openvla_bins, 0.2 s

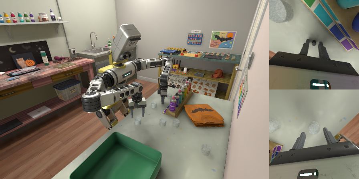R 20 173 912, 4 89 45, -99 10 -12, 62. L 234 101 1142, 3 89 45, -11 45 -89, 31. Base. Camera 632, -4 -89 -45

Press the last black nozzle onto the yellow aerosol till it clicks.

128 128 128 128 128 128 143 128 128 128 128 128 128 71 128 128 128
